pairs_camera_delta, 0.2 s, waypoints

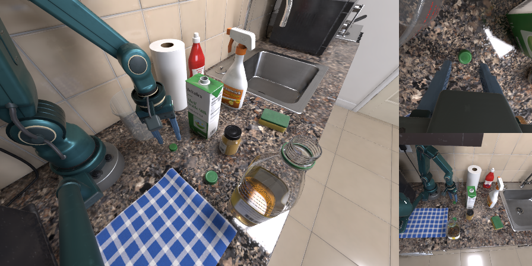R -91 15 432, 10 61 79, 98 -21 4, 44. Camera 1311, 0 -64 -77

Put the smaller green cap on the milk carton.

position x=+4 y=+20 z=+28 rotation rx=-2.0 ry=-4.2 rz=+3.5
